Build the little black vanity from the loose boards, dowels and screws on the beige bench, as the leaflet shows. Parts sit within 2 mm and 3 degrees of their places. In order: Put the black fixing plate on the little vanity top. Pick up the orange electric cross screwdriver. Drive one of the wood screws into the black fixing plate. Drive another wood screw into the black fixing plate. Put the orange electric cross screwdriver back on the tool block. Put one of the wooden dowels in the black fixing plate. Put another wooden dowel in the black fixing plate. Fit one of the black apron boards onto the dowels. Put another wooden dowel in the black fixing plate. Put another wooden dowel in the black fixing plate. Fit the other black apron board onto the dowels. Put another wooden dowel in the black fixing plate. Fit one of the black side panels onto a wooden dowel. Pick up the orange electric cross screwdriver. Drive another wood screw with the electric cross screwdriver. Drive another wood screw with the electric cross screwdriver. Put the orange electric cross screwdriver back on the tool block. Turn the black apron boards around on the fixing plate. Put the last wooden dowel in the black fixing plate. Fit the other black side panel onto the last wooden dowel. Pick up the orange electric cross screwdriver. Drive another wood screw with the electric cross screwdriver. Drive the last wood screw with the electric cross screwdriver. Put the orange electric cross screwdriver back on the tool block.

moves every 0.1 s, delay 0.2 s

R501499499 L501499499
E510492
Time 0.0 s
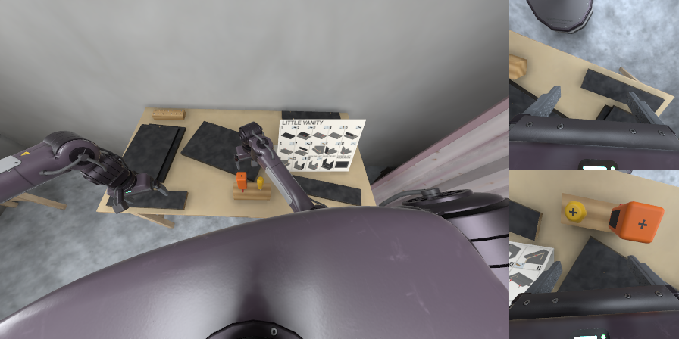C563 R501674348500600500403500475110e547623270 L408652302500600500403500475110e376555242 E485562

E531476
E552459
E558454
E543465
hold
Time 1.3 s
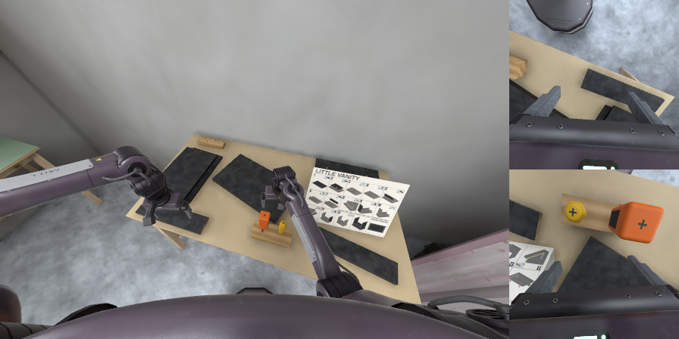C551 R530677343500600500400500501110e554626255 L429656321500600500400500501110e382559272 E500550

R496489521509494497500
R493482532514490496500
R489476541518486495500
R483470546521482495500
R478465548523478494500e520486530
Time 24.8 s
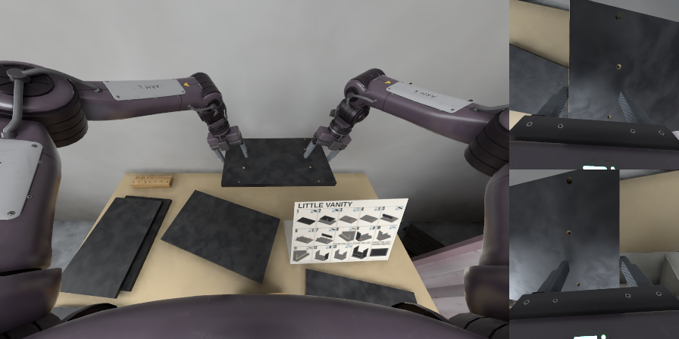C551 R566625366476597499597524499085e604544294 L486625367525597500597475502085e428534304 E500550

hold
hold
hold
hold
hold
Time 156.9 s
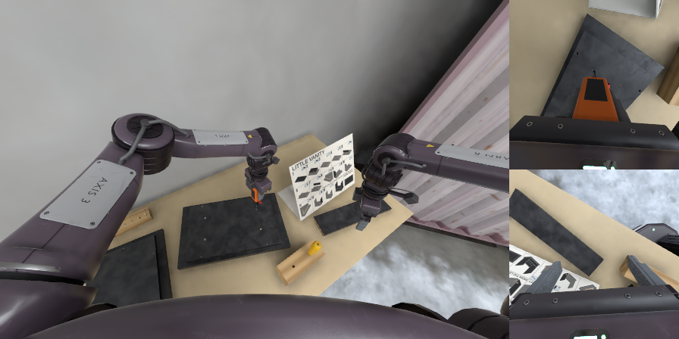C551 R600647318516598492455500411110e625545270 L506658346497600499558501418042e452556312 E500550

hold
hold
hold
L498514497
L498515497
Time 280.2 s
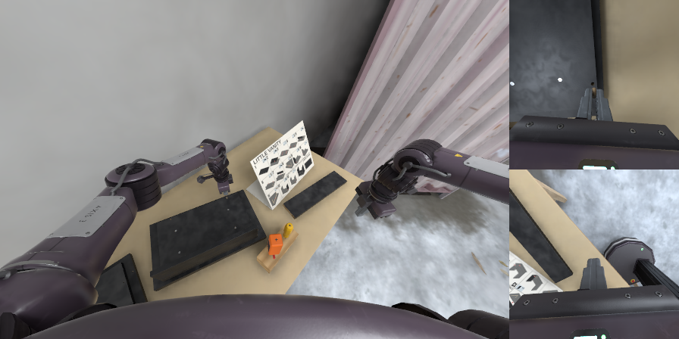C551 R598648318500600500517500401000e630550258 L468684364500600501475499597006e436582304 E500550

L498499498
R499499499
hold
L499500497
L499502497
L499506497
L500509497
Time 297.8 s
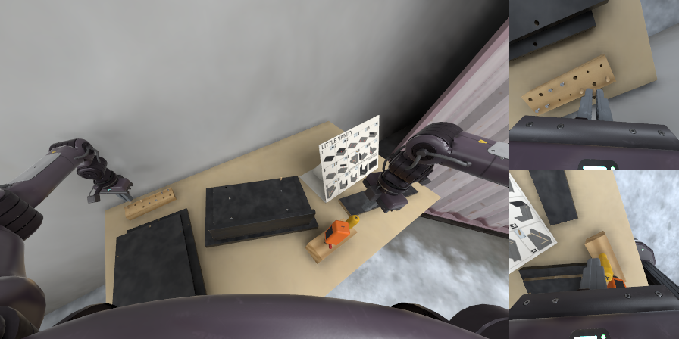C551 R599638318501600499517499401000e631544256 L367667346500600500400500500006e390573280 E500550

R500511499
hold
hold
hold
L501499499
L504498500500502500500
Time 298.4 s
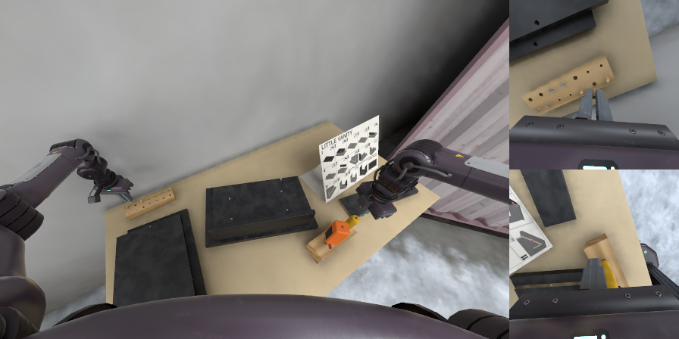C551 R599647318501600500517500401000e631550258 L367668346500600500400500500006e390574280 E500550

L510497501500503500500
L521497503500506500500
L532497505500509500500
L541497507500512500500e502499503
L547498509500514499500e505498506
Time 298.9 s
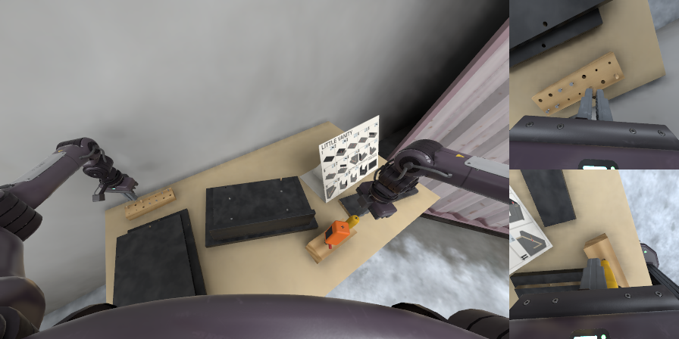C551 R599647318501600500517500401000e631550258 L373667347500600500400500508006e389574280 E500550

L550499510500514499500
L551499510500514500500
L550499510500514500500
L549499510500515500500
L549499510500515500500
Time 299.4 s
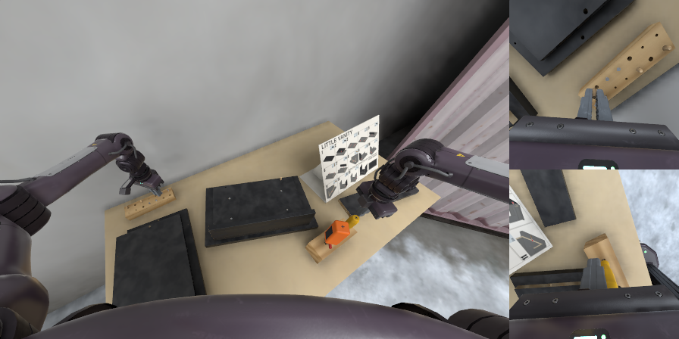C551 R599647318501600500517500401000e631550257 L400666353500600500406500533006e392573282 E500550

L549499510500514499500
L549499509500514500500
L549499509500515500500
L549500510500515500500
L549500510501514500500
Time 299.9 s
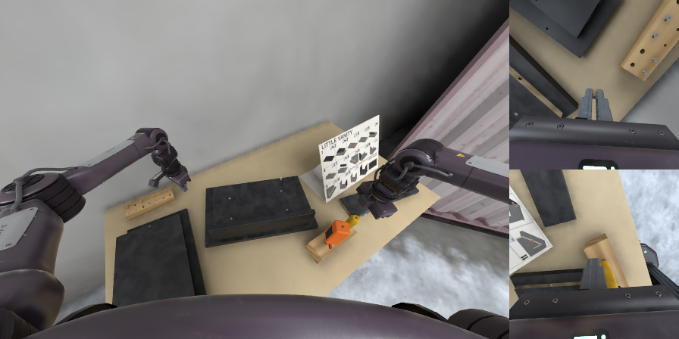C551 R599647318501600500517500401000e631550257 L427666358500600499419500559006e402576291 E500550

L549499510501514500500
L549499510500515500500e540497520
L547499509500514500500e542496519
L544499509500513499500
L535499507500511499500
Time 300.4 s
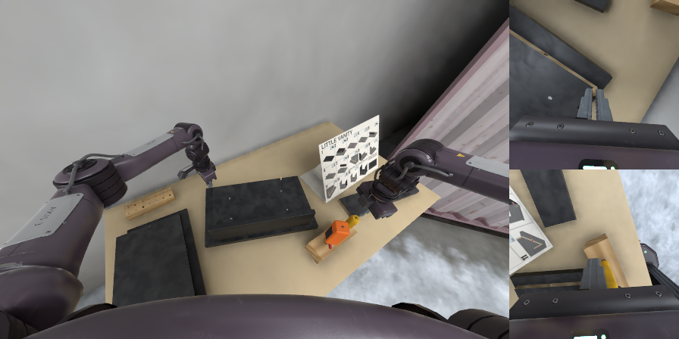C551 R599647318501600500517500401000e631550257 L455667364500600499439500579006e419576302 E500550

L524499504501507500500
L513499502501504500500
L504499499
hold
hold
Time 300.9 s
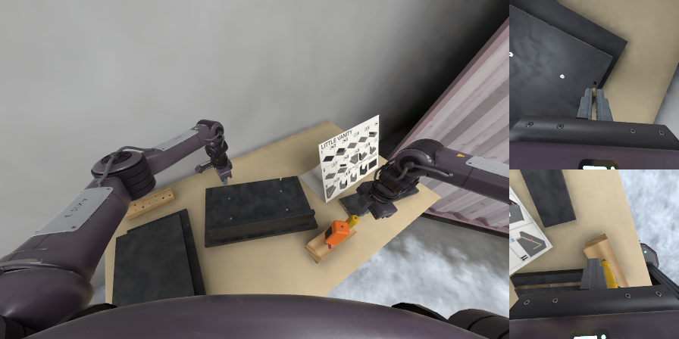C551 R599647318500600500517500401000e630550257 L469666368500600500451500587006e434575306 E500550

R499499499
hold
L499499499
L497500499
hold
hold
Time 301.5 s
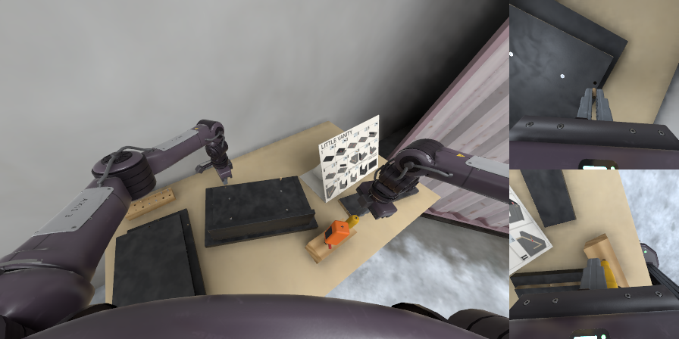C551 R599647318500600500517500401000e630550257 L469666368500600500451500587006e434575306 E500550

L498499499
hold
L499499498
L499501498
L499503498
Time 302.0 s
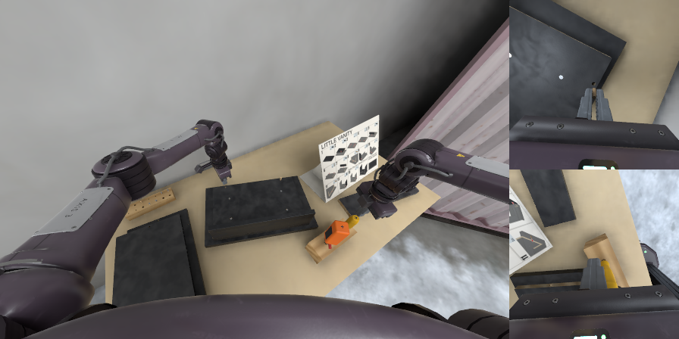C551 R599647318500600500517500401000e630550257 L468667368500600500451500587006e434575306 E500550

L499506498
L498509498
L498509497
L499507497
L499504498
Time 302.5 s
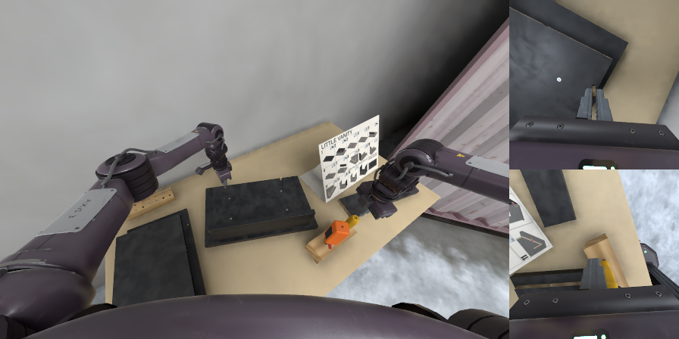C551 R599647318500600500517500401000e630550257 L468670368500600500451500587006e435577306 E500550

hold
hold
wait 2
L499500499
L499502499
L499503498500499501500
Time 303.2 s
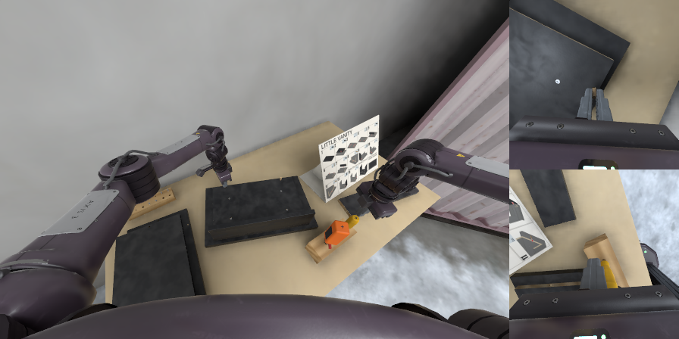C551 R599647318500600500517500401000e630550257 L468672368500600500451500587006e436578306 E500550

L499503498
L499502498
hold
hold
hold
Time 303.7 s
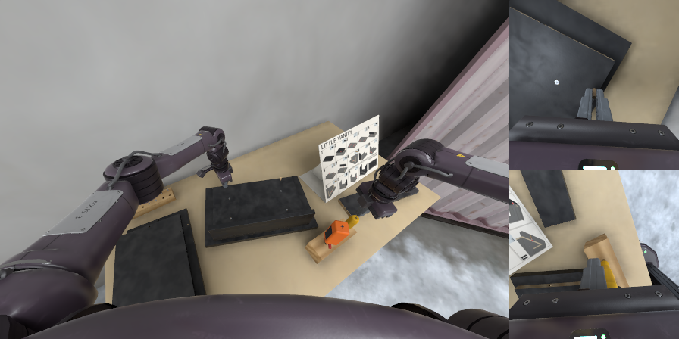C551 R599647318500600500517500401000e630550257 L468673368499600500450500587006e438578306 E500550

L498502498
L498504498501500500500
L498506499
L497507499500501500511
L497508499
L497508499
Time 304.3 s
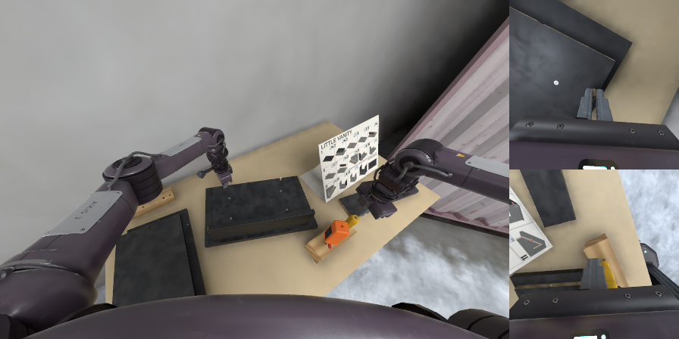C551 R598647318500600500517500401000e630550258 L468674368500600500450500587006e438579306 E500550

hold
L499500498501500499500
hold
L499497497
L500495498
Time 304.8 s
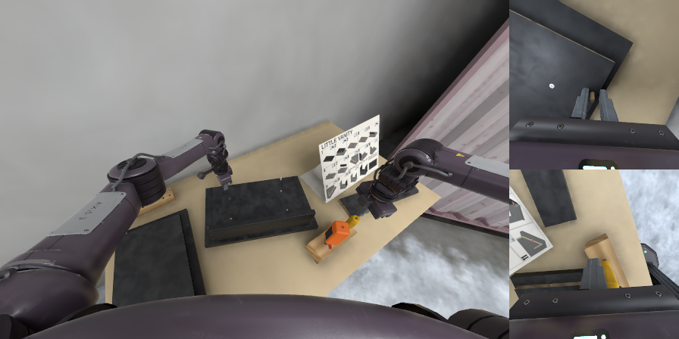C551 R599647318500600500517500401000e630549257 L468677368500600500451500587017e438580305 E500550

L499492499500500500483
L499487499
L499483498
L499487497
L498491499
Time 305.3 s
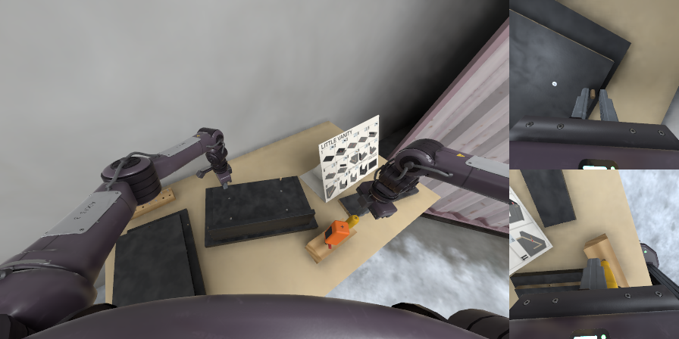C551 R599647318500600500517500401000e630550257 L468673368500600501451499587016e436578306 E500550

L498496499
L498499499
L498504499
L498508499
L498512499
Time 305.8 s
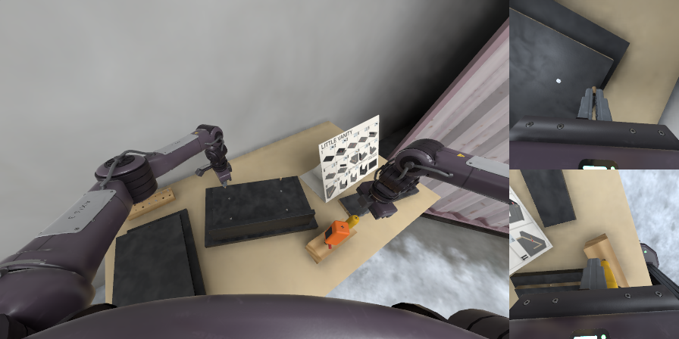C551 R599647318500600500517500401000e630550257 L468671368500600500451500587005e434578306 E500550

L498515499
L498516499
L498516499
L498516499
hold
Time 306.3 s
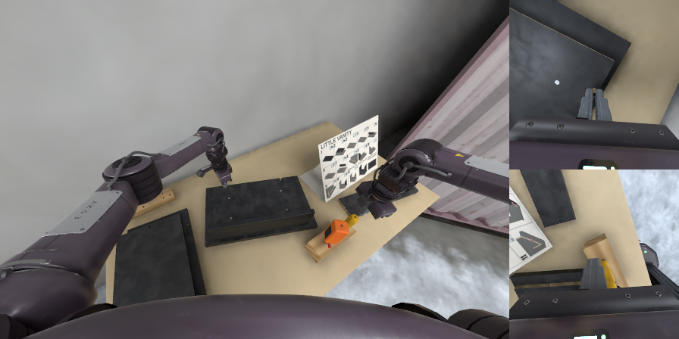C551 R598647319500600500517500401000e630550259 L468673369500600500451500587005e437579307 E500550

L498513499
L497508499500500500519
L497499499
L498489499
L498482499
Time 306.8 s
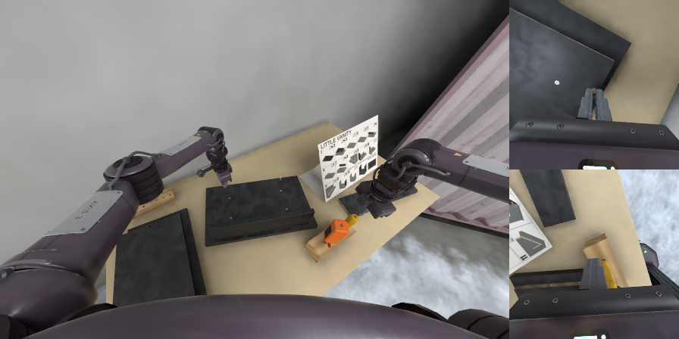C551 R598647319500600500516500401000e630550260 L468673369500600500451500587005e437579307 E500550

L499482496
L499489496
hold
L500500498
hold
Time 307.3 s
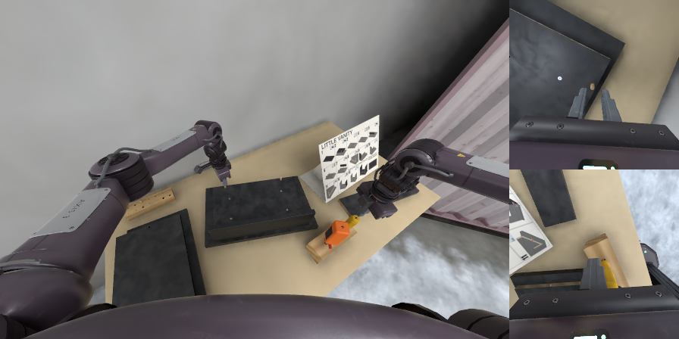C551 R599647318500600500517500401000e631550257 L468666368500600501451499587024e433576306 E500550

R500500499 L498500497
R506501499 L492497493
R513504500500501500500 L485494487
R524508501500502500500 L475491478e464495490
R533512503500503500500 L466489471e454488486
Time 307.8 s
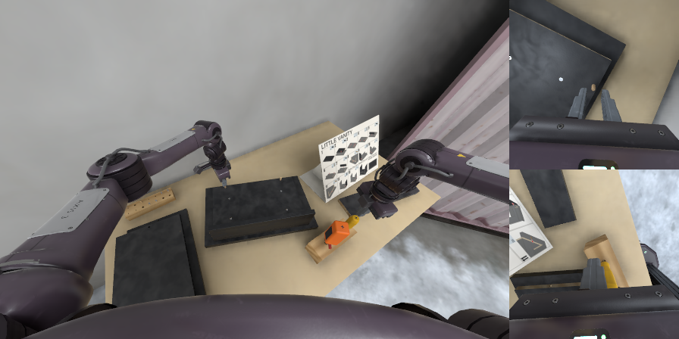C551 R600647318500600500516500401000e631550257 L467666367500600501451500587024e430576305 E500550

R535516504e500508499 L461487467e451481482
R532518503500502500500e500511502 L459487465e453480478
R523516501 L459486465e457481474
R513511501501501499500 L459486465e461484471
R505506500 L459487465e463488466
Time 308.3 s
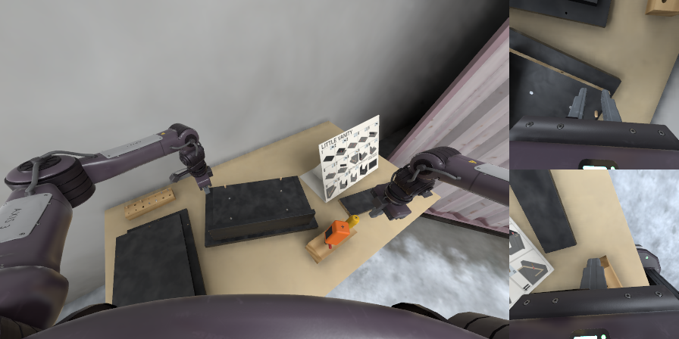C551 R617655320500600499512499401000e632553255 L449660352500600501451499587024e405569296 E500550

L458487465e467491464
L458486465e471490463
L459486465
L461487467
L464488470
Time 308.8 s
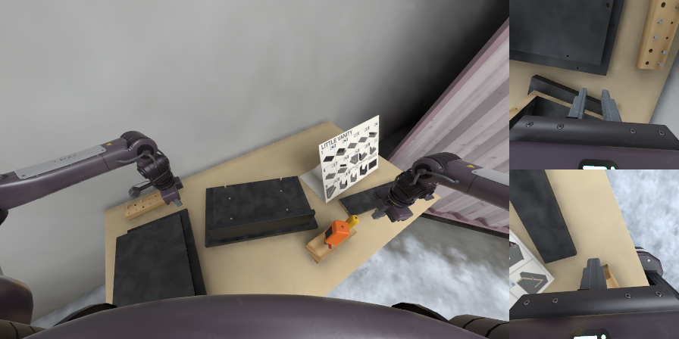C551 R621659320500600500511500401000e632554256 L426653333500600501451499587024e384562276 E500550

L473491477
L482494485
L492497493
L498499497
hold
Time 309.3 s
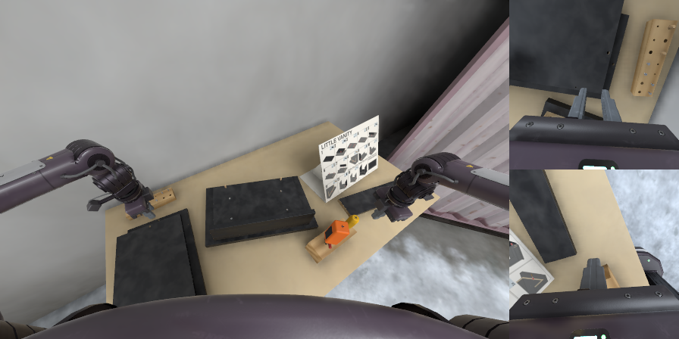C551 R621659320501600500511500401000e632554256 L409648320500600501451499587024e375558258 E500550

hold
hold
hold
L500500500
hold
hold
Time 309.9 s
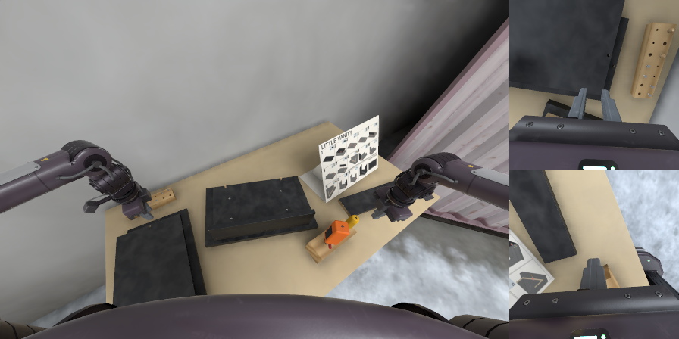C551 R621659320501600500511500401000e632554256 L409647319500600501451500587024e375558257 E500550

L500499499
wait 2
B500497502
B500489509
B499476518
B499464526
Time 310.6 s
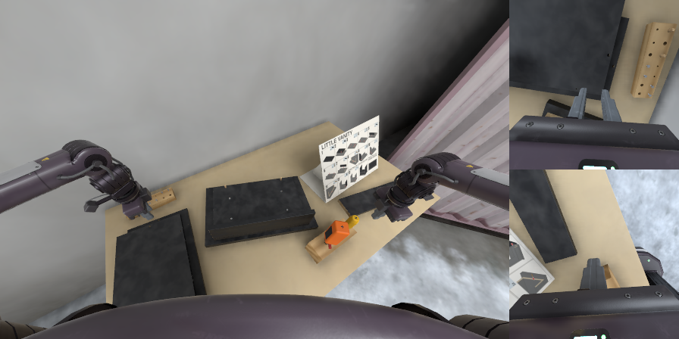C551 R621659320501600500511500401000e632554256 L409648319500600501451500587024e375558258 E500550

B500454532
B500448537
B500445539
B500445539
R498498500500500500500 B500449537
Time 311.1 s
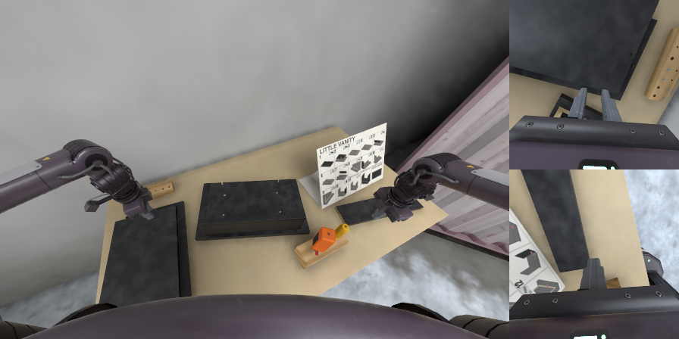C551 R621659320500600500511500401000e629554254 L409647320500600501451499587024e372558260 E500550

B500455534
B500464527
B500474519
B500487510
hold
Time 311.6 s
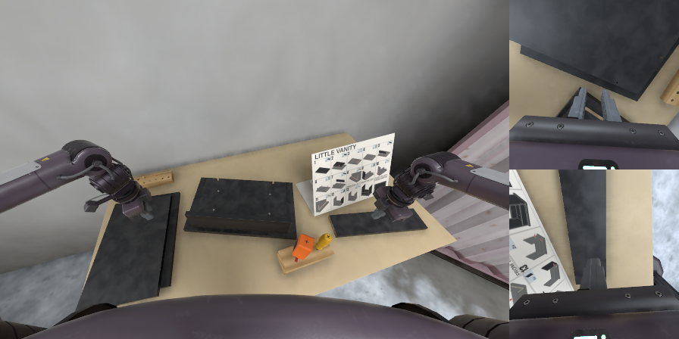C551 R620659321500600500511500401000e629554256 L408647320500600501451499587024e372558258 E500550

hold
hold
hold
hold
hold
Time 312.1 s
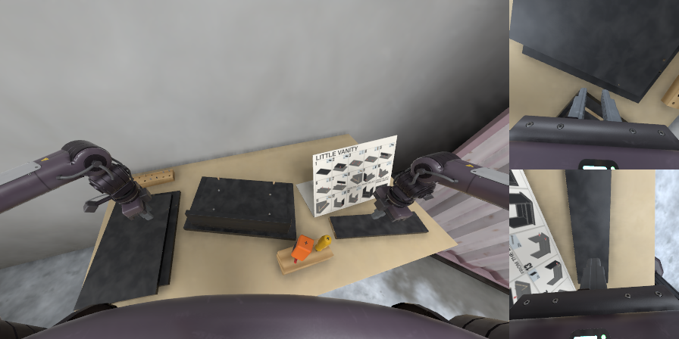C551 R621659320501600500511500401000e633554256 L409648319500600500451500587024e376558257 E500550

hold
hold
hold
R505502500500500500540
R514506501500501500540
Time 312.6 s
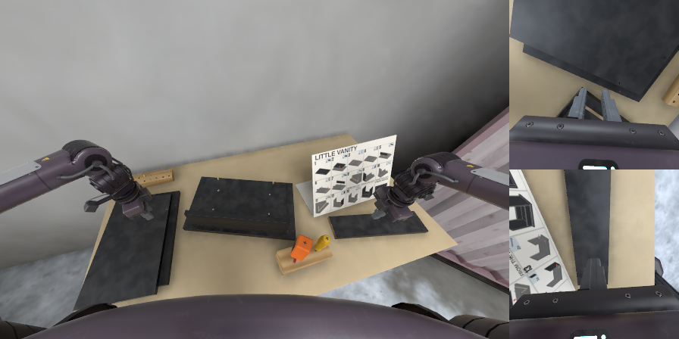C551 R621659320500600500511500401000e631554256 L409647319500600501451500587024e375558257 E500550

R524511502500502500540
R531515503500502500540
R534517503501502500540
R533516503501503500540
R526512502500502500540
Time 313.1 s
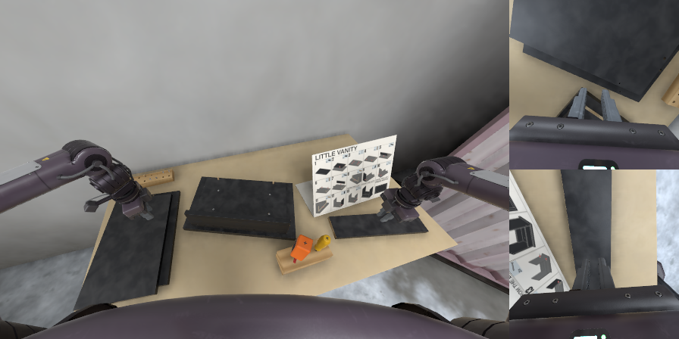C551 R632665322500600500509500400020e631555258 L409647319500600501451500587024e375558257 E500550

R516507502500501500540
R507503500500501500540
R502500499501500500539
hold
R499498499500500499500
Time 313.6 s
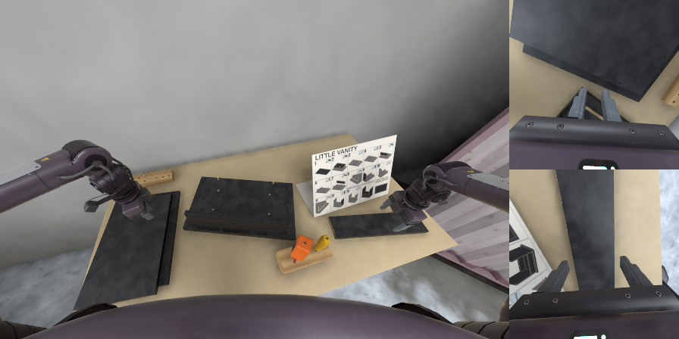C551 R642670323499600500506500400092e629558263 L409647319500600501451500587024e375558257 E500550

R499499499
hold
R500499499
hold
R500501499
R500506499
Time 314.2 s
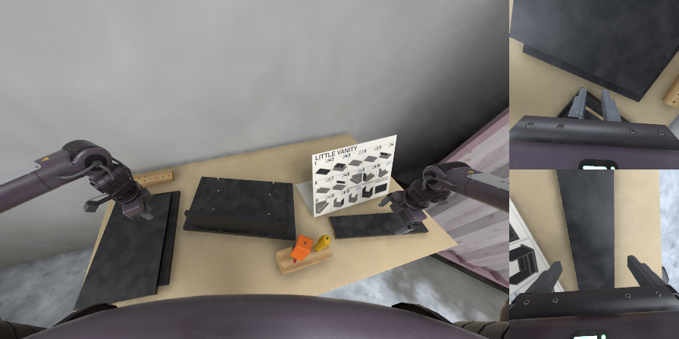C551 R642670323500600500506500400110e629558262 L409647319500600501451500587024e375558257 E500550

R499514499
R500521500
R500524501
R500523500
R500520500
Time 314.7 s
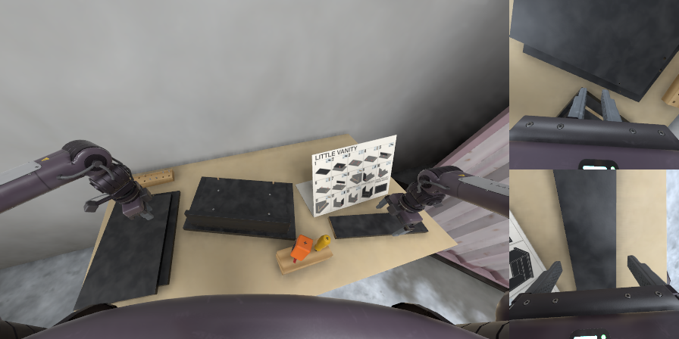C551 R643676323500600500506500400110e628560266 L409647319500600501451500587024e375558257 E500550

R500516499501501500500
R499511499
R500507499
R500503500
hold
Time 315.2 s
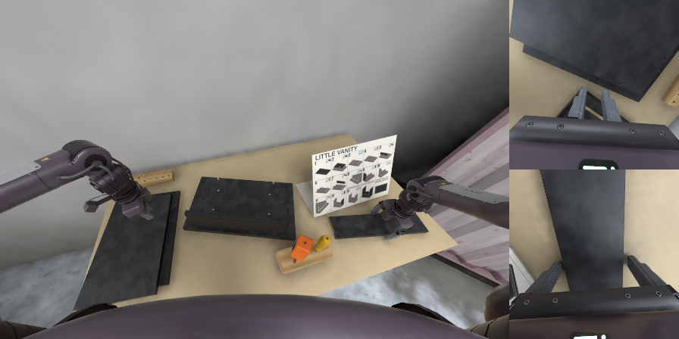C551 R643687323500600500505500400110e625566270 L409647319500600501451500587024e375558257 E500550

hold
R499499499500500500460
R500499499500500500460
R500499499500500500460
hold
R499499499500500500460
R499499499500500500490
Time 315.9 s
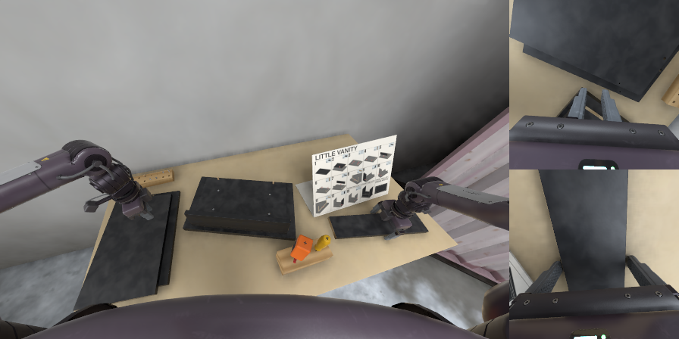C551 R643688324500600500505500400104e624567271 L409647319500600501451500587024e375558257 E500550

R499499499500500500490
R499499499500500500490
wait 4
R500494499 L506494500500500500520
R499488499 L514488500
R497480499 L525479500
R493472498498501501500 L533472501e506492521
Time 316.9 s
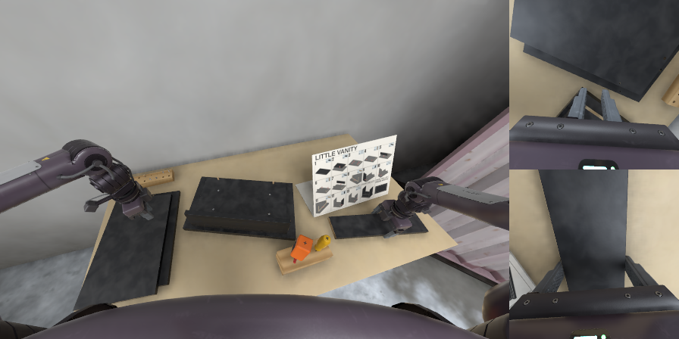C551 R643687323500600500505500400095e625566270 L410647320500600501451500587024e375558257 E500550

R484468496495504503500 L539468502
R473467495493507505500 L541466503e514473529
R464468494490509506500 L541466503e517465531
R458468492488511506500 L539465503e519465528
R455468491487511507500 L540466501e522466526
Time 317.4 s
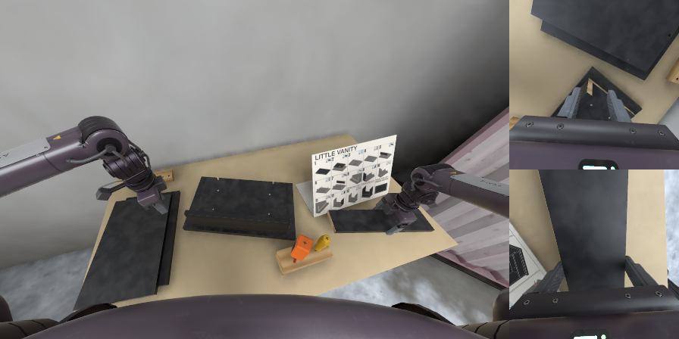C551 R636674322496600494499494400095e627560267 L429631321500600501451499587044e379551268 E500550

R453467491487511507500 L541466501e525463524
R453468492488512507500 L541466502e529459521
R454468492488512507500e491490515 L541466502500502499500e533456516
R454468491487511508500e489484518 L541470501502506499500e533457509
R454467492487511507500e488481518 L540474499504511499500e530465506
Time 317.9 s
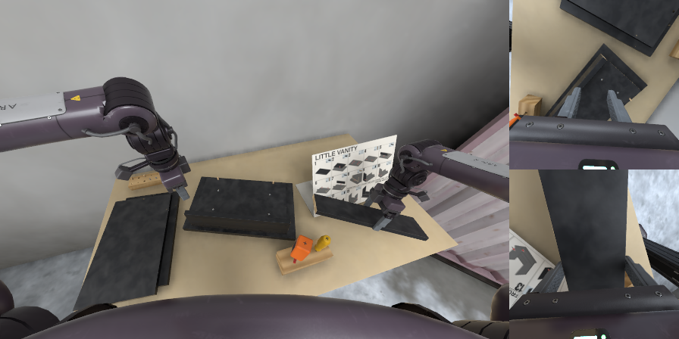C551 R612657319481595474480470407095e625556271 L452613322500600501451499587044e392530281 E500550

R453466492487511507500e489482515 L539480496506519498500e524478505
R453466493488512507500e490484513 L539484495507525497500e518486505
R453466493488512507500e491487510 L539486494508529497500e516490505
R454466493487511508500e492488509 L540487493509530497500e516491505
R454467493487511508500e494491507 L541488493509530497500e515494506
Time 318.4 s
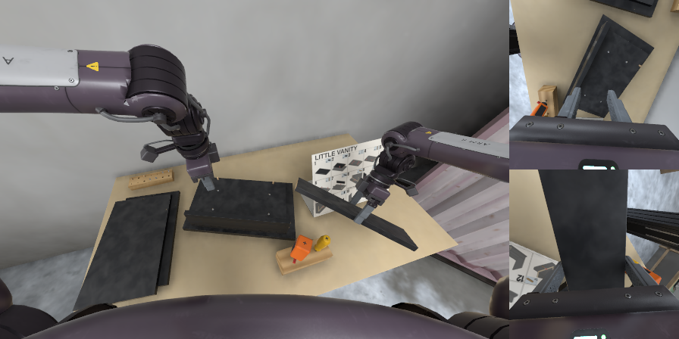C551 R587640315462583460466447423095e621547277 L474600322503600508477492597044e406513284 E500550

R454467493488512507500e496492503 L542488493509530497500e515497508
R454466494488511507500e499498501 L542487493509530497500
R453466494488511508500e503504498 L541487492509530497500
R453467494487512508500e505509496 L540487492510530497500
R454466494487512508500e506512494 L540487491509530497500
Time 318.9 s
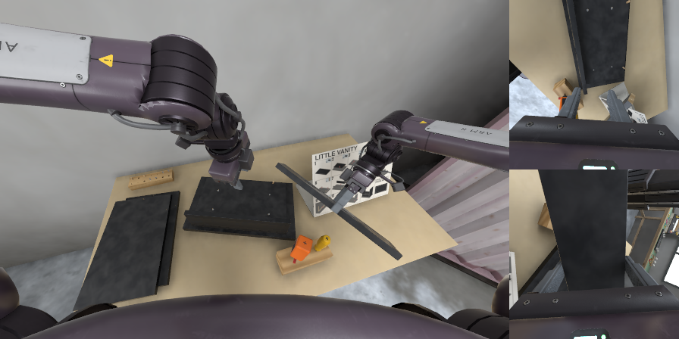C551 R563623312442566453459426446095e620543277 L498593318516597520533476591044e415509287 E500550

R457467495489511508500 L539487491508529497500
R461471495490510507500 L536489492508526497500
R470478496492507506500 L527491494506520497500
R480484498495505504500 L516494496504513498500
R489491499 L507496498502506499500
